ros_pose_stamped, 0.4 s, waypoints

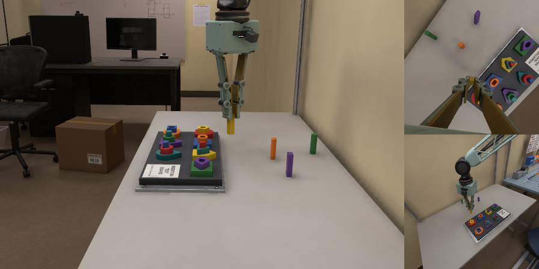R 895 298 117, 2 0 -100, -100 2 -2, 13. Base. Camera 246 -591 378, 51 81 -29, 85 -53 1
pose: {position: {x: 0.8954, y: 0.2976, z: 0.1166}, orientation: {x: -0.701, y: 0.714, z: -0.007, w: 0.004}}
gripper: {position: 0.0130}
base: {forward: 0.0000, left: 0.0000, turn_left: 0.000}

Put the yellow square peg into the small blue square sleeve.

pose: {position: {x: 0.8378, y: 0.3643, z: 0.1367}, orientation: {x: -0.877, y: 0.481, z: -0.001, w: 0.003}}
gripper: {position: 0.0072}
base: {forward: -0.0001, left: 0.0000, turn_left: 0.000}
